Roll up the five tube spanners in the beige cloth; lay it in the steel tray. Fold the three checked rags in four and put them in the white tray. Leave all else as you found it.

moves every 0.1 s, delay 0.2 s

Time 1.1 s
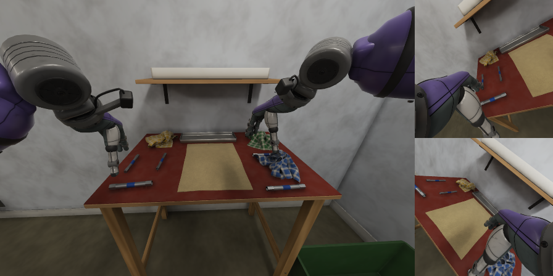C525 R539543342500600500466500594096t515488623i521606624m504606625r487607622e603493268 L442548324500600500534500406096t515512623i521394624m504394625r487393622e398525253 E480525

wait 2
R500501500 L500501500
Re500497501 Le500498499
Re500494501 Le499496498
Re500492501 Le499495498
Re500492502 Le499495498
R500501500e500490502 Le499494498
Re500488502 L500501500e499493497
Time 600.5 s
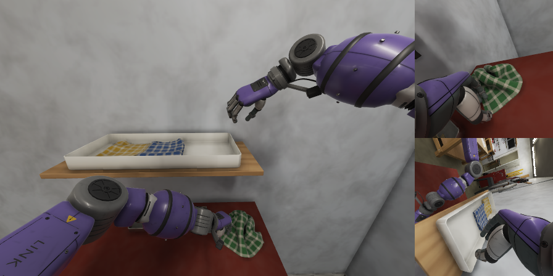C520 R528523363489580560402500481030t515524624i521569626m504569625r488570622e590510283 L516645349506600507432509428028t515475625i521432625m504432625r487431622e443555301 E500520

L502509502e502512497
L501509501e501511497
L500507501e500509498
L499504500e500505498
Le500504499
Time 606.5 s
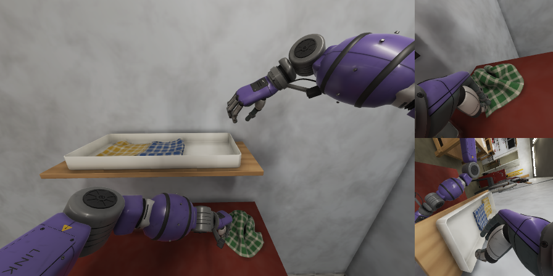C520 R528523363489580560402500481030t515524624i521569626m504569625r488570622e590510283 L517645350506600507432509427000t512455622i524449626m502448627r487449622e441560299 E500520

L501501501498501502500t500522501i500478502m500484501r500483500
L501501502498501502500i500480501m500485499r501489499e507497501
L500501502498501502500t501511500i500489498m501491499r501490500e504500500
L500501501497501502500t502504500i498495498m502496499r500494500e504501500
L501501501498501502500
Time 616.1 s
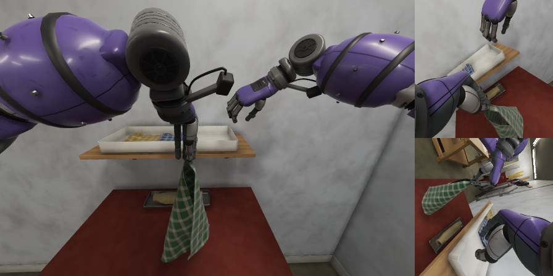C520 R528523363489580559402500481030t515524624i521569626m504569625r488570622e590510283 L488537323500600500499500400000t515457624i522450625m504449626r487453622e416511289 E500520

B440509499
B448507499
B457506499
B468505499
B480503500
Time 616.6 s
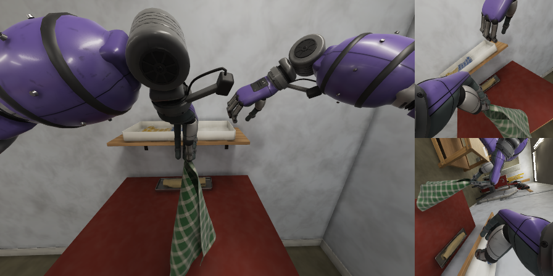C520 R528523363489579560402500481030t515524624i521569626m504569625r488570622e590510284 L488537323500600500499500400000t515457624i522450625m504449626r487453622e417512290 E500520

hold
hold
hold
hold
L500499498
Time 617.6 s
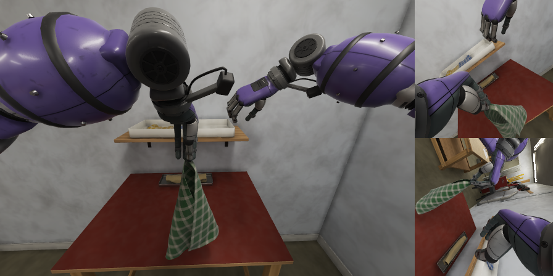C520 R528523363489580560402500481030t515524624i521569626m504569625r488570622e590510283 L489537323500600500499500400000t515457624i522450625m504449626r487453622e417511289 E500520

R500499499 E500529
E500560
E500585
E500591
E500574
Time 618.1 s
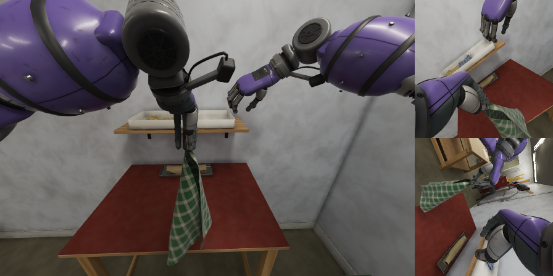C525 R528520363489580560402500481030t515524624i521569626m504569625r488570622e590508283 L489535324500600500499500400000t515457624i522450625m504449626r487453622e417509289 E500525

hold
hold
hold
hold
hold
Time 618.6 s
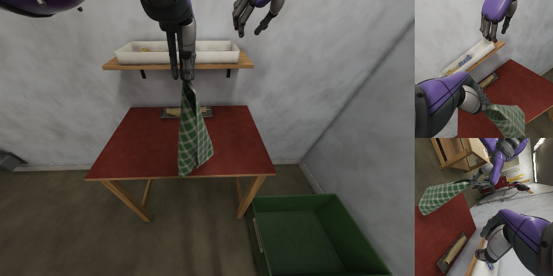C545 R528512366489580560402500481030t515524624i521569626m504569625r488570622e590500286 L489527327500600500499500400000t515457624i522450625m504449626r487453622e417501293 E500545

hold
hold
hold
hold
hold
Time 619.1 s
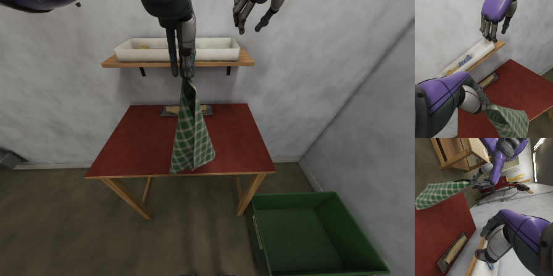C546 R528512366489580560402500481030t515524624i521569626m504569625r488570622e590500286 L489527327500600500499500400000t515457624i522450625m504449626r487453622e417501293 E500546

hold
hold
hold
hold
hold
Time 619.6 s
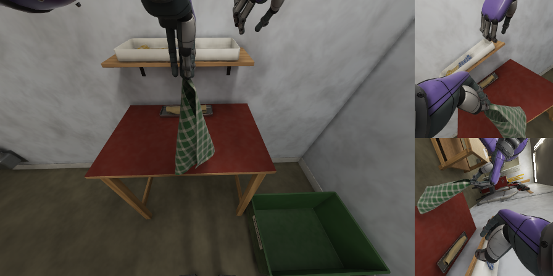C546 R528512366489580560402500481030t515524624i521569626m504569625r488570622e590500286 L489527327500600500499500400000t515457624i522450625m504449626r487453622e417501293 E500546

hold
hold
hold
hold
hold
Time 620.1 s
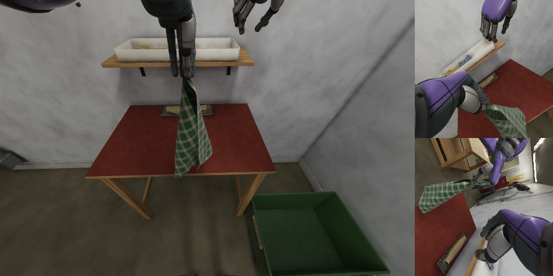C546 R528512366489580560402500481030t515524624i521569626m504569625r488570622e590500286 L489527327500600500499500400000t515457624i522450625m504449626r487453622e417501293 E500546

hold
hold
hold
hold
hold
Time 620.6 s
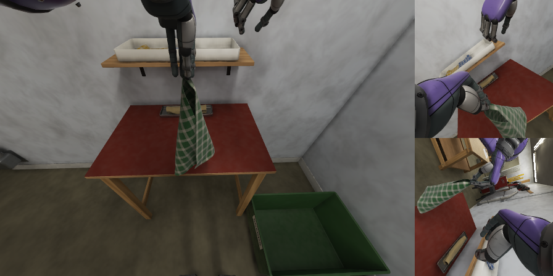C546 R528512366489580560402500481030t515524624i521569626m504569625r488570622e590500286 L489527327500600500499500400000t515457624i522450625m504449626r487453622e417501293 E500546

hold
hold
hold
hold
hold
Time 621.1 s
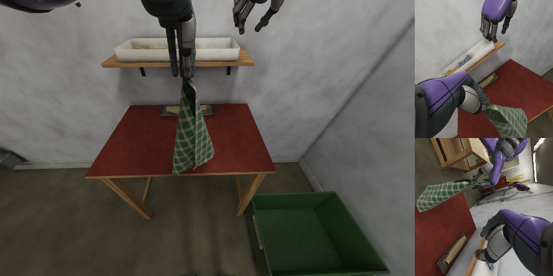C546 R528512366489580560402500481030t515524624i521569626m504569625r488570622e590500286 L489527327500600500499500400000t515457624i522450625m504449626r487453622e417501293 E500546

hold
hold
hold
hold
hold
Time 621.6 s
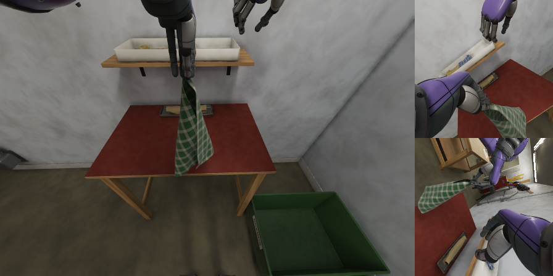C546 R528512366489580560402500481030t515524624i521569626m504569625r488570622e590500286 L489527327500600500499500400000t515457624i522450625m504449626r487453622e417501293 E500546

hold
R504503500500503504500t500499500i500501500m500501500r500501500 L500500502500499500500
R509507500500506509500 L500500503
R513509500500507512500 L501500504500498500500
R512508499500507512500 L501500504501498500500
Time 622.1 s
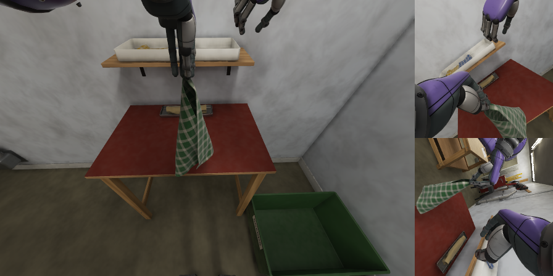C546 R529513367488579560401497484031t515524624i521570626m504570625r488570622e591500286 L489527328500600500500500400000t515457624i522450625m504449626r487453622e417501293 E500546

R510509499499507511500 L500501507501497500500
R509510499499507511500 L499502509501496501500e504494499
R509511500498507512500 L500502511501495501500e504491498
R510510499498507512500 L501500511501495500500e505491498
R509512499498508512500 L501502513501494500500e506496501
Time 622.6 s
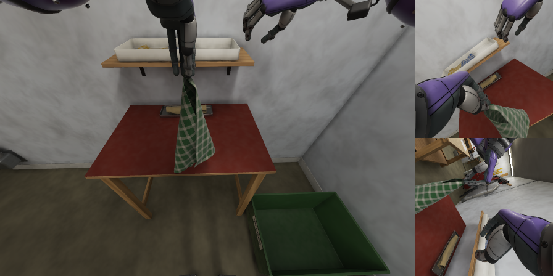C546 R534518366479576561403476497032t515523624i521570626m504570625r488571622e601508280 L489527331499600501505501400000t515456624i522450625m504449626r487453622e418500294 E500546

R507510499498507511500 L500501515501494500500
R507513499497507512500 L500502516501493500500
R507512499497507512500 L500502516502493500500
R506513499497507512500 L501502516502492501500
R505514499496507512500 L501502518502492501500
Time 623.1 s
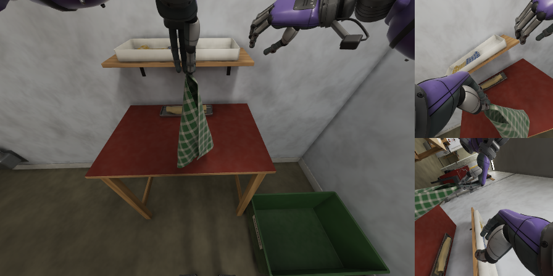C546 R538523366472574561410458510032t515523624i521570626m504570625r488571622e609515275 L489528338499600502515503401000t515456624i522449625m504449626r487453622e422498294 E500546

R504513499496507512500 L501502518501492501500
R504513499496507511500 L500502518501492500500
R503514498496507512500 L500503518502492500500
R502514498496507512500 L500503519502492501500
R502515498495507511500 L501502518502492501500
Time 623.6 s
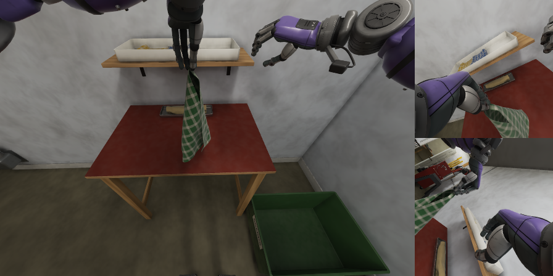C546 R540530365464571561425440526032t515523624i521570626m504570625r488571622e613521269 L489529348497600505531505405000t515456624i522449625m504449626r487453622e428499297 E500546

R502515498495507511500 L501502519502491500500
R500516497495507512500 L500503518502492500500e514498503
R499518496495507512500 L500502517502492501500
R499518495494506511500 L500501517502492501500
R499518494494506511500 L501502516501493500500
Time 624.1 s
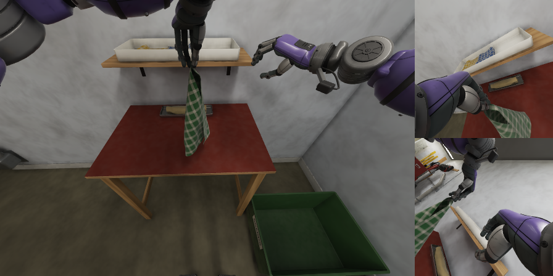C546 R541537364457568560441429539032t515523624i521570626m504570625r488571622e616525265 L489531357496600507543508410000t515456624i522449625m504449626r487453622e435499299 E500546

R498520493493506511500 L501502515501494500500
R496521492493506511500 L500502514501494500500
R496521492493506510500 L500501513502494500500
R497522491492507510500 L500501513501494500500
R496522491492507510500 L501501510501495501500
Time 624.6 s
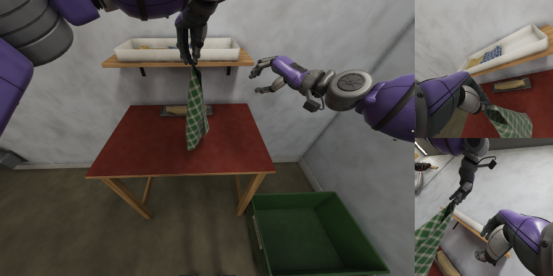C546 R539547361450565557461424553032t515523624i521570626m504570625r488571622e618529262 L490531365494600508554510416000t515456624i522449625m504449626r487453622e443500300 E500546

R496521491493506509500 L501501508501497501500
R497514494495504506500 L500501504
hold
R499500500
L500500500500499500500
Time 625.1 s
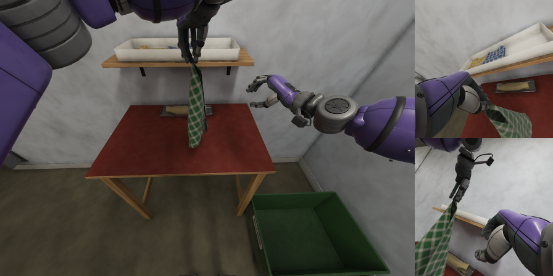C546 R538558356446564555481427566032t515523624i521570626m504570625r488571622e618532261 L490532370493599509560512421000t515456624i522449625m504449626r487453622e448501301 E500546

hold
L501500500500500500500
hold
R500500500
R500501500
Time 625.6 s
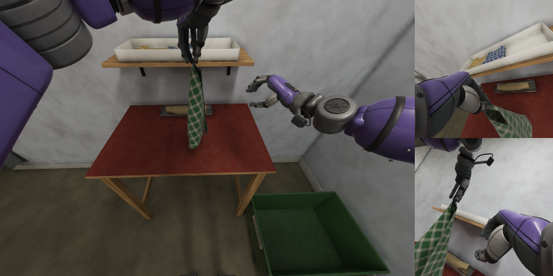C546 R537558356446564555480427566032t515523624i521570626m504570625r488571622e618532261 L490532370493599509560512421000t515456624i522449625m504449626r487453622e448501301 E500546

R498509497497502504500 L500500503500499500500
R496517493494505508500 L500501505500498500500
R494522491492507509500 L500501505500498500500
R494521491492507508500e498504504 L500500503
R493521491492507508500e497504505
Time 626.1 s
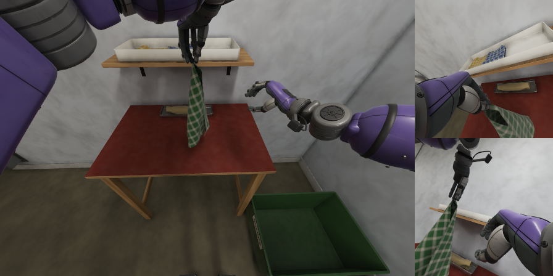C546 R537561355444563554487429569032t515523624i521570626m504570625r488571622e618534261 L490532371493599509561512422000t515456624i522449625m504449626r487453622e450501301 E500546

R493521492492508508500e497506506
R493520493492508508500e496507507 L500499500
R493520495493508507500 L500501501500499500500
R492516496494508506500
R493516496493508506500 L500500500
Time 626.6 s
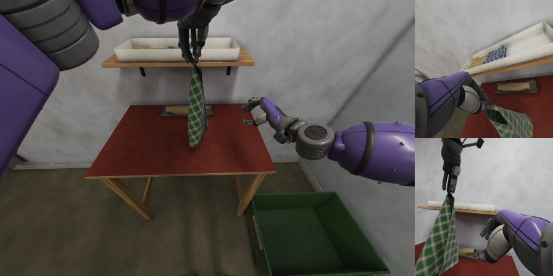C546 R533573350442562553509440580032t515523624i521570626m504570625r488571622e617536263 L490532372493599509562512422000t515456624i522449625m504449626r487453622e450501301 E500546

R492515497494507506500
R490515498494507506500
R490514498494508505500
R489514498495508505500
R488513498495508504500
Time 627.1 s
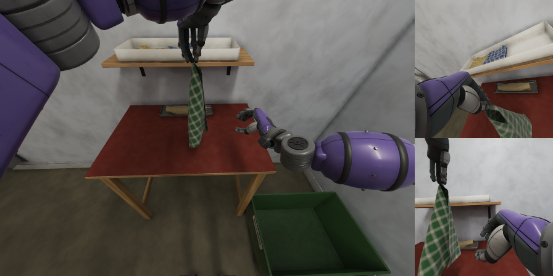C546 R528581349443562554526452584032t515523624i521570626m504570625r488571622e613541268 L490532372493599509562512423000t515456624i522449625m504449626r487453622e451501301 E500546

R487513499495507504500e486508516
R487513499495507504500e485508516
R487512499496508504500e484510515
R487511498496509505500
R488509499495509506500
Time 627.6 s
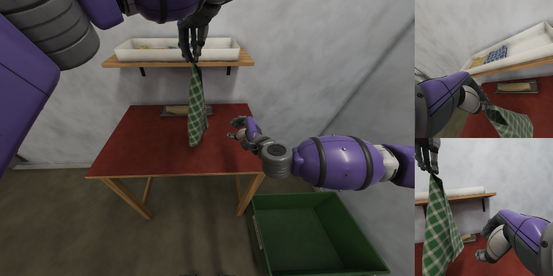C546 R522588348445562556541462583032t515523624i521570626m504570625r488571622e606546276 L490532372493599509562512423000t515456624i522449625m504449626r487453622e451501301 E500546

R489508499495509506500
R489507499496509506500
R490507499496509506500
R489508499495509506500
R489506499496509507500
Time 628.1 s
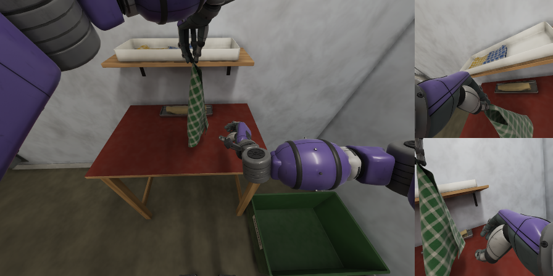C546 R516592348448561560558473577032t515523624i521570626m504570625r488571622e598553282 L490532372493599509562512423000t515456624i522449625m504449626r487453622e451501301 E500546

R488507499496509508500e483521503
R488506500496509509500e483526499
R488507500495509509500e483527497
R488506499496509509500e482526496
R489506499496509509500e482525495
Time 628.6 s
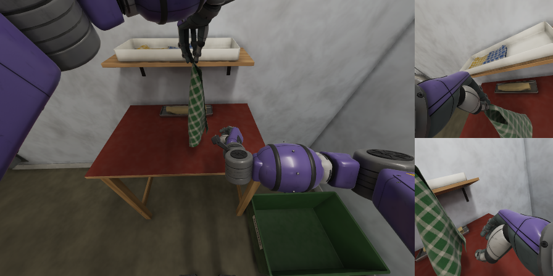C546 R510596348450559563572488568032t515523624i521570626m504570625r488571622e589562285 L490532372493599509562512423000t515456624i522449625m504449626r487453622e451501301 E500546

R493504500497506506500e488517496
hold
R500500500
hold
hold
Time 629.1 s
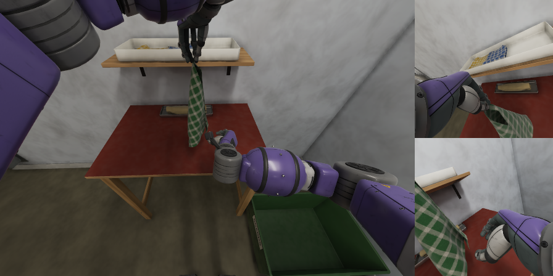C546 R507598347450557565579500561032t515523624i521570626m504570625r488571622e582572283 L490532372493599509562512423000t515456624i522449625m504449626r487453622e451501301 E500546

R497501502500501500500
R495502505500502500500e491508499
R493504508500503499500e485513498
R491505510499504499500
R490506511499504499500
R491505512500504499500
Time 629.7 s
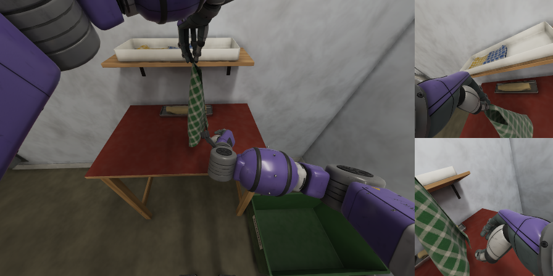C546 R505599350453558567581499558032t515523624i521570626m504570625r488571622e579575283 L490532372493599509562512423000t515456624i522449625m504449626r487453622e451501301 E500546

R492505513500504499500
R493504513
R495503514
R497503515500501500500
R498502515
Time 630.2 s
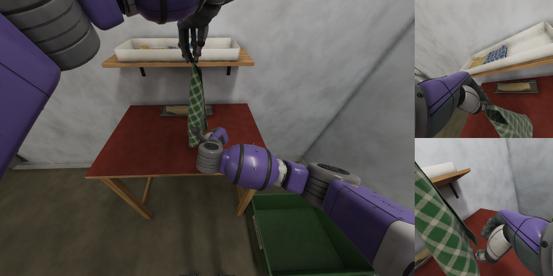C546 R500602357458559569585498553032t515523624i521570626m504570625r488571622e570577286 L490532372493599509562512423000t515456624i522449625m504449626r487453622e451501301 E500546

R498502515e494495506
R499502512
R499502509
hold
hold
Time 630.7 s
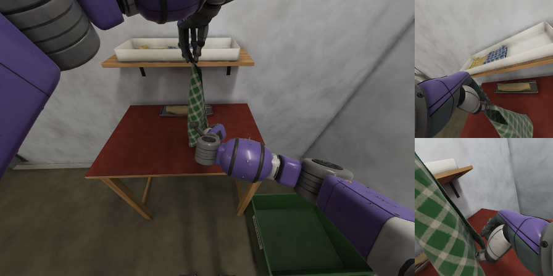C546 R500603364458559569585498553032t515523624i521570626m504570625r488571622e567576288 L490532372493599509562512423000t515456624i522449625m504449626r487453622e451501301 E500546

R500500500
hold
Rt500503500i500497500m500497500r500496500
Rt500505500i500494500m500495500r500494500
R499500500t500505500m500495500
Rt500505500i500494500m500495500r500494500
Rt500504500i500494500m500495500r500494500
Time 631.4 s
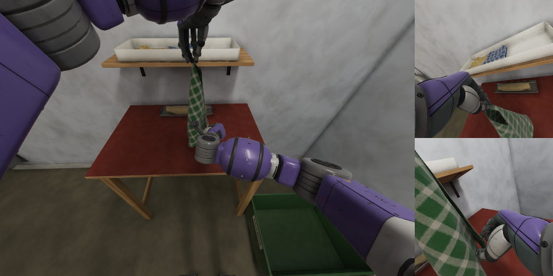C546 R499603365458559569585499553028t515525624i521568626m504568625r488568622e566575288 L490532372493599509562512423000t515456624i522449625m504449626r487453622e451501301 E500546

Rt500504500i500494500m500495500r500494500
Rt500504500i500494500m500495500r500494500
Rt500504500i500494500m500495500r500494500
Rt500504500i500494500m500495500r500494500
Rt500505500i500494500m500495500r500494499
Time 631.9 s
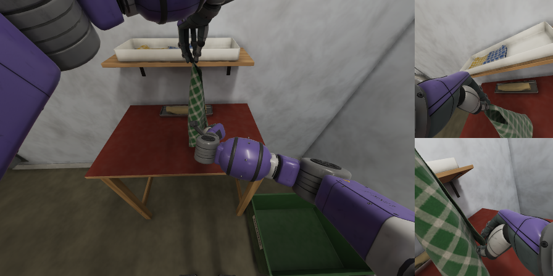C546 R499603365458559569585499553013t515532624i521559626m504560625r488559622e566576288 L490532372493599509562512423000t515456624i522449625m504449626r487453622e451501301 E500546

Rt500505500i500493499m500494500r500494499
Rt499505500i500493498m500494500r500494500
Rt499505500m500494500
Rt500506500m500494500r500497500
Rt500508499
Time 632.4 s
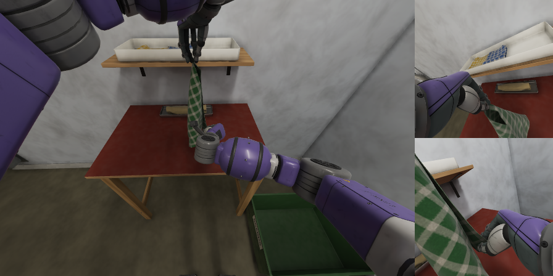C546 R499603365458559569585499553000t515537625i521551626m504552626r488550622e566576288 L490532372493599509562512423000t515456624i522449625m504449626r487453622e451501301 E500546

Rt501509497m500497498
Rt502518493i499490496m501495496
Rt503525489i498486494m501492495
Rt503526490i498485494
Rt503526490
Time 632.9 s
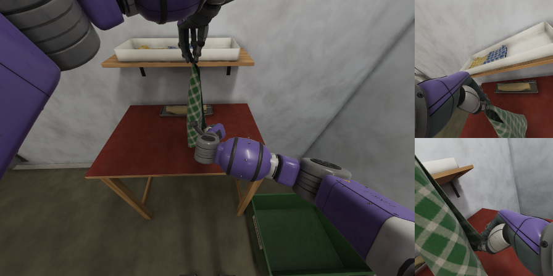C546 R499603365458559569585499553000t515539625i522550626m504550626r488547622e566576288 L490532372493599509562512423000t515456624i522449625m504449626r487453622e451501301 E500546

hold
R500500501
hold
hold
hold
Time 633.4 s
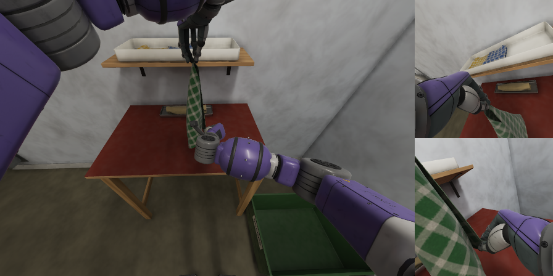C546 R499603365458559569585499553000t514539625i518550625m504549626r488547622e566575288 L490532372493599509562512423000t515456624i522449625m504450626r487453622e451501301 E500546

R499500500
hold
hold
hold
hold
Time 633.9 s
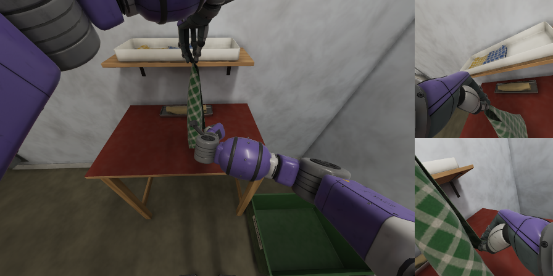C546 R499603365458559569585499553000t514539625i518550625m504549626r488547622e565576288 L490532372493599509562512423000t515456624i522449625m504450626r487453622e451501301 E500546

hold
hold
hold
hold
hold
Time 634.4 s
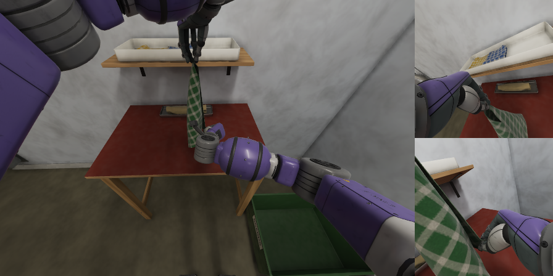C546 R499603365458559569585499553000t514539625i518550625m504549626r488547622e565575288 L490532372493599509562512423000t515456624i522449625m504450626r487453622e451501301 E500546

hold
hold
hold
hold
hold
